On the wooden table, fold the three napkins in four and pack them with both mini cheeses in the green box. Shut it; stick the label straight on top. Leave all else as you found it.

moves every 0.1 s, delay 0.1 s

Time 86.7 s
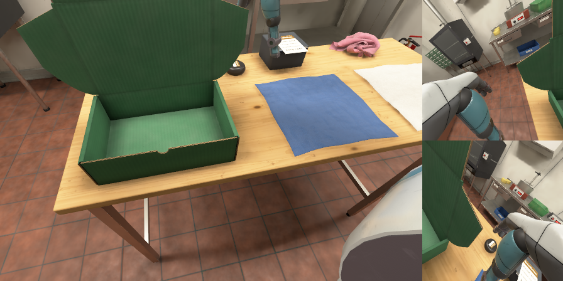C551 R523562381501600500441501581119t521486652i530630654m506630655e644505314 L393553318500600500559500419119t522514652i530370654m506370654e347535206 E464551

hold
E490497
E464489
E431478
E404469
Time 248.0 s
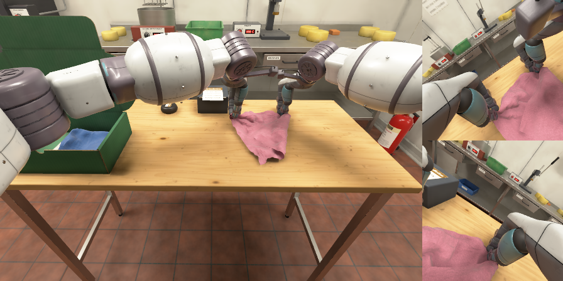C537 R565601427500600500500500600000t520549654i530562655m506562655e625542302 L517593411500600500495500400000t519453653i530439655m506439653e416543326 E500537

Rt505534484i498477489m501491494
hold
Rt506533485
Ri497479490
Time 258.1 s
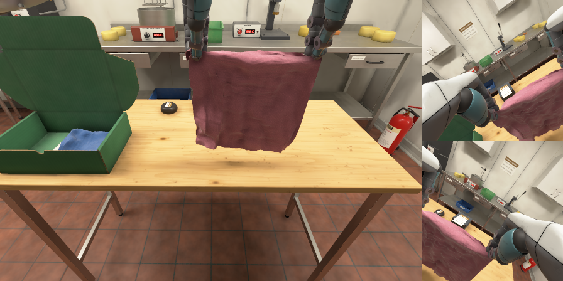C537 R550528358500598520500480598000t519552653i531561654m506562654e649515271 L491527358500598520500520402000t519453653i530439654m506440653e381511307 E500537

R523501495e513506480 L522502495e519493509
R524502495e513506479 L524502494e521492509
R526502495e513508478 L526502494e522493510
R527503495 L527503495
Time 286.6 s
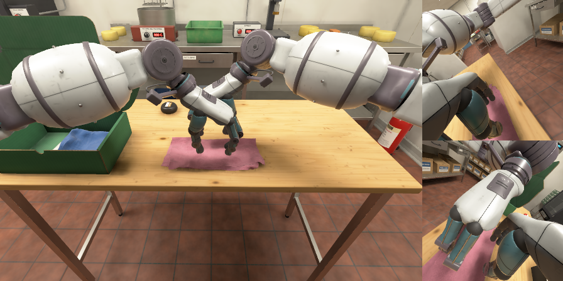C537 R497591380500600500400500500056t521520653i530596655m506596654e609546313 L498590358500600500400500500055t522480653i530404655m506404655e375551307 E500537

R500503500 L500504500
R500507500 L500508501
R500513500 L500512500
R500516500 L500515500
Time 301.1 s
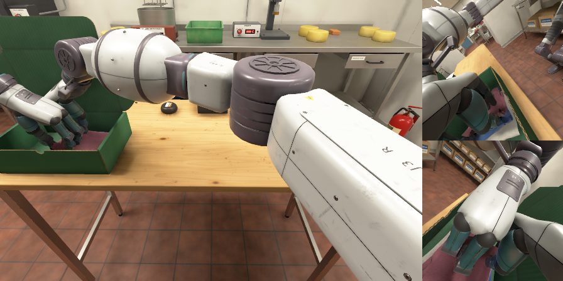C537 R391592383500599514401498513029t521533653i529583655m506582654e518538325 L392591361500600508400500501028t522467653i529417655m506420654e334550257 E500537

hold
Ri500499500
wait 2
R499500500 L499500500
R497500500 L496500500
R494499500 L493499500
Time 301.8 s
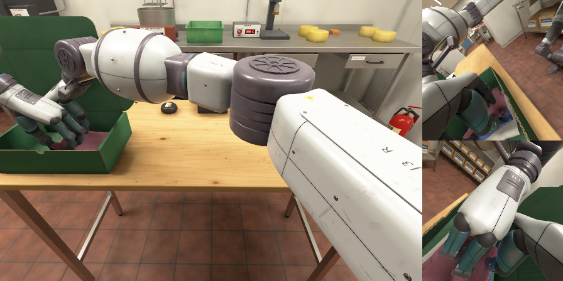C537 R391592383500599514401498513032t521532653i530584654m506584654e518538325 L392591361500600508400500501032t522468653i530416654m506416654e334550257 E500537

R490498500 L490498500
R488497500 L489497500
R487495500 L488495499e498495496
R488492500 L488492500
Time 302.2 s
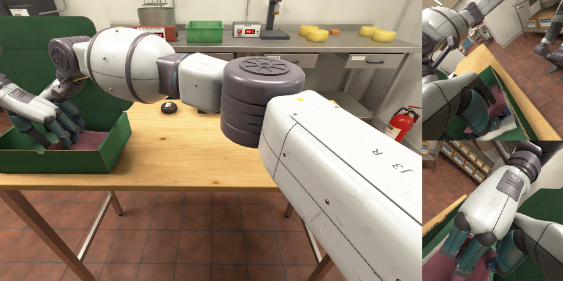C537 R387591383500599514401498513032t521532653i530584654m506584654e513539324 L388590361500600508400500500032t522468653i530416654m506416654e333550256 E500537

R490486500 L489486500
R492482500 L492481500
R496479500 L496479500
R500479500e498487499 L500479500
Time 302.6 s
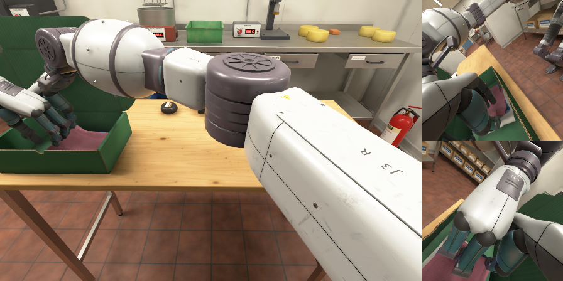C537 R383586383500599514401498513032t521532653i530584654m506584654e507536321 L383585361500600508400500501032t522468653i530416654m506416654e333548255 E500537

R505479500e504486501 L506479500
R510480500e511487503 L511480500
R514482500e516488504 L514482500
R515484501 L514484500
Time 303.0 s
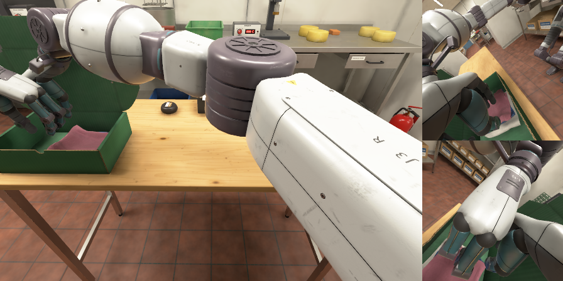C537 R384577383500599514401498513032t521532653i530584654m506584654e509531322 L385576361500600508400500500032t522468653i530416654m506416654e334546257 E500537

R516487500 L516486500
R517489500 L516489500
R517490500 L517491501
R516492500 L517492500
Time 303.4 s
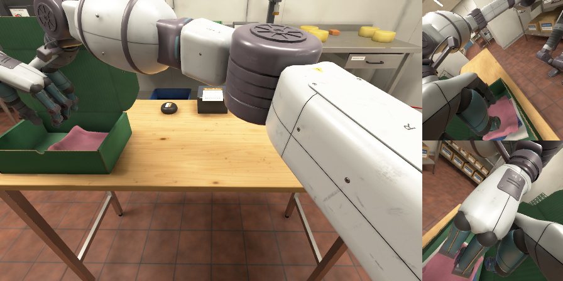C537 R391571383500599514401498513032t521532653i530584654m506584654e517527324 L392570361500600508400500500032t522468653i530416654m506416654e335545260 E500537

R514494500 L515494500
R513495500 L512496500e501496502
R510497500 L509497500
R507499500 L507498500
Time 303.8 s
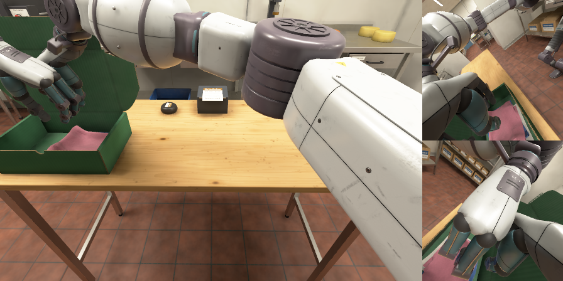C537 R397568383500599514401498513032t521532653i530584654m506584654e524526326 L398567361500600508400500500032t522468653i530416654m506416654e336544262 E500537

R503500500 L504499500
R501500500
hold
hold
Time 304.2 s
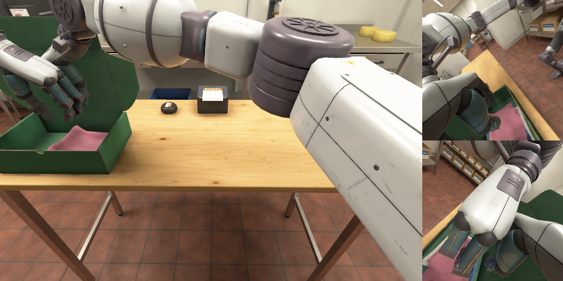C537 R399568383500599514401498513032t521532653i530584654m506584654e526526326 L400567361500600508400500500032t522468653i530416654m506416654e336543263 E500537

R505500499t500497500i500503500m500503500 L500500500500499500500t500502500i500498500m500497500
R512500499t500494500i500506500m500506500e514496502 Lt500506500i500495500m500494500
R518500499t500491500i500509500m500509500 L500499499500499500500t500509500i500491500m500491500
R522499499t500489500i500511500m500510500 L500498499499499500500t500511500i500490500m500489500
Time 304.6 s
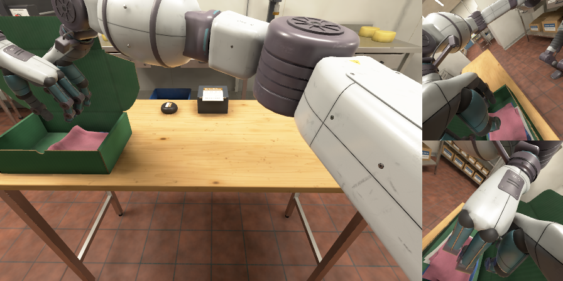C537 R402568383500599514401498513037t521529653i530587654m506587654e529526326 L400567361500600508400500500036t522470653i530414654m506413654e336543262 E500537

R527499499t500489500i500511500m500511500 L500498498499498500500t500512500i500489500m500489500
R531499498t500488500i500511500m500511500 L500499498t500512500i500489500m500489500
R535499498t500488500i500511500m500511500e536497502 L499499498499498500500t500512500i500489500m500489500
R538499498t500488500i500511500m500511500 L498498497499497500500t500511500i500489500m500489500
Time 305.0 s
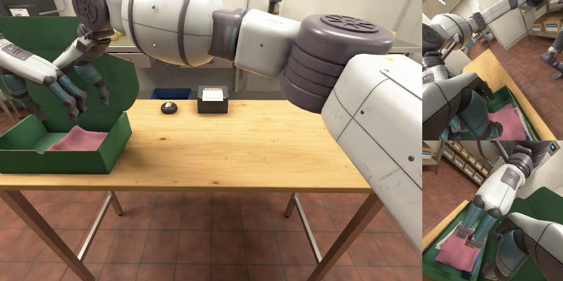C537 R413568382500599515401498513063t521516653i530600654m506600654e541526328 L400566361500600507400500498063t522484653i530400654m506400654e336543262 E500537

R541499498t500489500i500511500m500511500 L498497496499497499500t500511500i500489500m500489500
R543500498t500492500i500508500m500508500 L498497495498497499500t500509500i500491500m500492500
R543499499e539500497 L498499495498497500500i500495500m500495500
R542500499e539500495 L498499495499497500500
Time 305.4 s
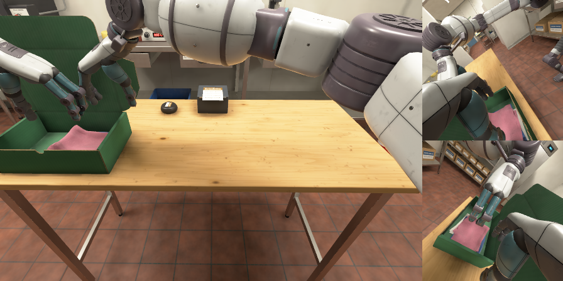C537 R430567381500599515401498513090t521503653i530614654m506614654e559526328 L399565359500600505400501493090t521497653i530387654m506387654e335543260 E500537

R540499499e535502495 L498498494499497500500
R538500499e533503494 L498499493498497500500
R535500500e531502493 L498499493498497500500
R533500500e528502493 L497499493498497500500
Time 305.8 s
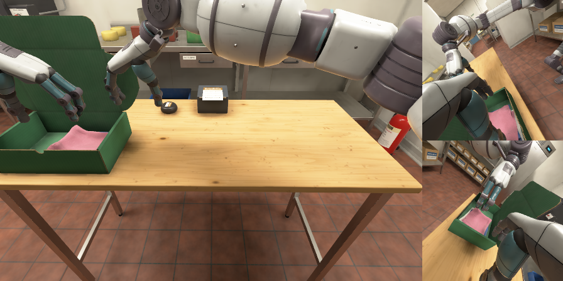C537 R449567381500599515401498513094t521501653i530615654m506615654e578527325 L398565356500600502401500488094t521500653i530385654m506385654e333542256 E500537

R530501500e525502493 L497500492498497500500
R527499501 L498499492499497500500
R526500506498505500500 L498500491499495500500
R525501513496511500500 L497500489499494499500
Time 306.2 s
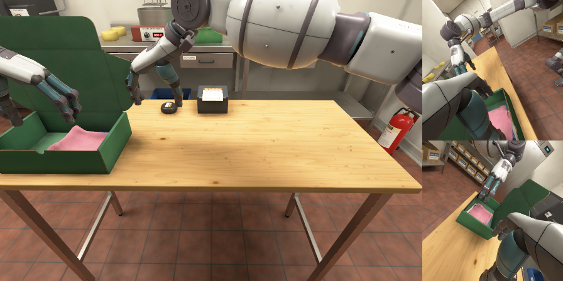C537 R461567381500599514401498513094t521501653i530615654m506615654e586528323 L397564353500600501401500484094t521500653i530385654m506385654e332542254 E500537

R524503523495514501500 L496500487500494499500
R523504533495515501500e503498499 L495500485500493500500
R521505541495515501500e495497502 L496500485500493500500
R517504544495515501500e489498504 L496500487500494500500
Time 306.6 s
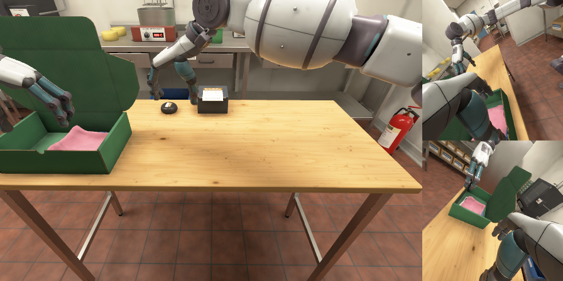C537 R471568390501600508405498532094t521501653i530615654m506615654e591528321 L396564347500600500403500474094t521500653i530385654m506385654e329542246 E500537

R512505543496515501500e486501505 L497500490500494500500
R508507541497515501500e483501506 L498501493500493499500
R501508536498513500500e478499507 L499500496500494499500
R494509532500511500500 L499500499500496500500
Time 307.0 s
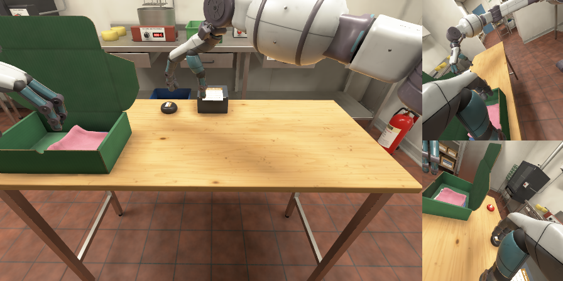C537 R477570408500600500414500552094t521501653i530615654m506615654e585528323 L395564343500600500406500465094t521500653i530385654m506385654e327541239 E500537

R486512529501509500500 L500501500500497500500
R481514528501509499500 L500501500500497500500
R477515524501508499500 L500500500500497500500
R475514521502508500500 L499500500500498500500
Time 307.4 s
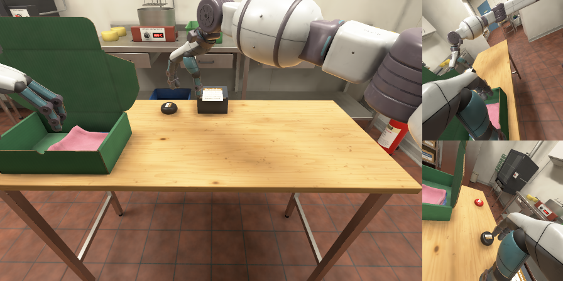C537 R473575421500600498423501564094t521501653i530615654m506615654e573530326 L395565342500600500408500460094t521500653i530385654m506385654e327541237 E500537

R475513518502507500500e468503505 L500500500500498500500
R475512516502506500500e468502504 L500500500500498500500
R477511513501505500500e469502503 L500500500500498500500
R479509511501504500500
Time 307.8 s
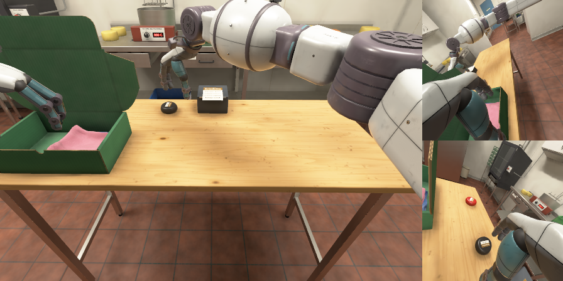C537 R463581429500600499430500572094t521501653i530615654m506615654e558531328 L395564342500600500410500457094t521500653i530385654m506385654e327541237 E500537

R483506508501503500500 L500500499500499500500
R487506506501502500500
R493503503
hold
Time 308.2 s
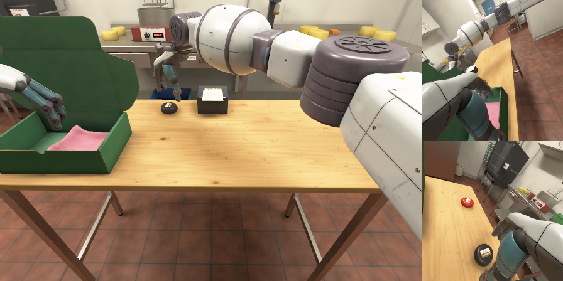C537 R455584433500600499434500575094t521501653i530615654m506615654e548533329 L395565342500600500411500455094t521500653i530385654m506385654e327541236 E500537

R500500500
hold
hold
R499503499
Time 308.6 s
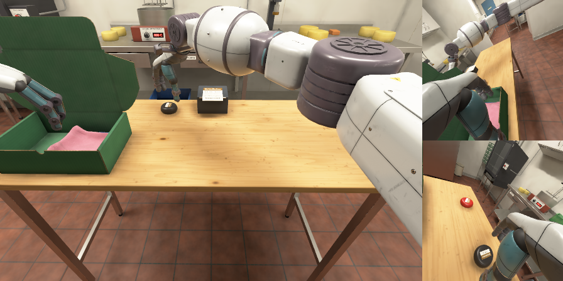C537 R455584433500600500434500575094t521501653i530615654m506615654e547533329 L395564342500600500411500455094t521500653i530385654m506385654e326541236 E500537

R498506499
R498509498
R497511497
R498515497
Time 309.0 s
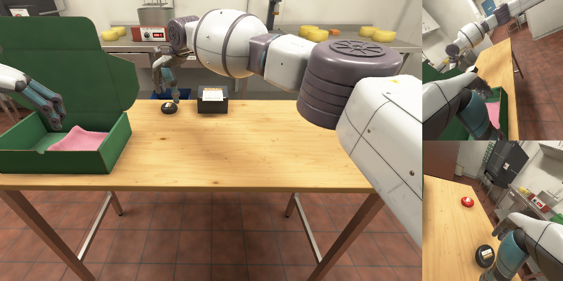C537 R454587433500600500434500575094t521501653i530615654m506615654e547534329 L395565342500600500411500455094t521500653i530385654m506385654e326541236 E500537

R499517498
R499519499
R499519500e500507500
R500517500e499503501
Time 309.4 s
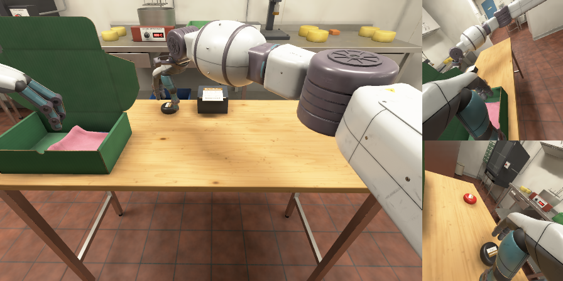C537 R454594432500600500434500575094t521501653i530615654m506615654e548538329 L395564342500600500411500455094t521500653i530385654m506385654e326541236 E500537

R500513500e500504500
R500509500e500505500
R500507500e500505500
R500504500
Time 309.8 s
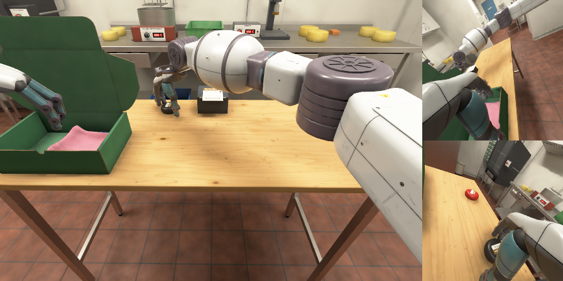C537 R454600432500600500434500575094t521501653i530615654m506615654e548540329 L395564342500600500411500455094t521500653i530385654m506385654e327541236 E500537

hold
hold
hold
Rt500505500i500496500m500496500
Rt500506500i500494500m500495500
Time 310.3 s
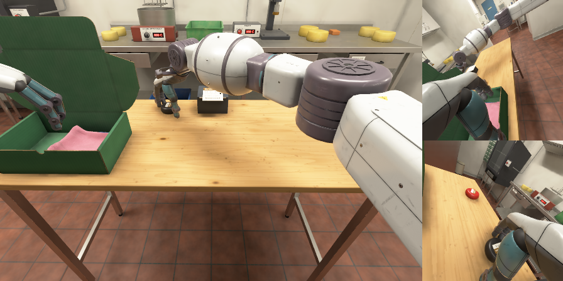C537 R453601432500600500434500575092t521502653i530614654m506614654e548540329 L395564342500600500411500455094t521500653i530385654m506385654e327541236 E500537

Rt500506500i500494500m500495500
Rt500506500i500494500m500501500
Rt500505500i500494500
Rt500505500i500494500
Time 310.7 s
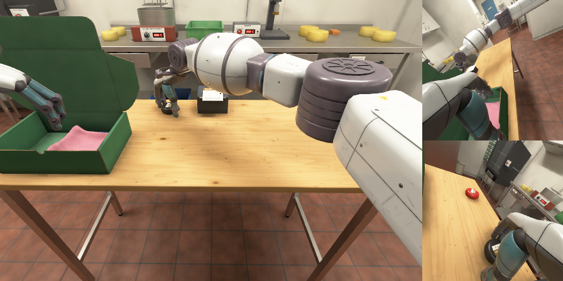C537 R454601432500600500434500575081t521508653i530607654m506612654e548540329 L395564342500600500411500455094t521500653i530385654m506385654e327541236 E500537

Rt500505500i500494500
Rt500505500i500495500
Rt500505500i500495500
Rt500504500i500495500
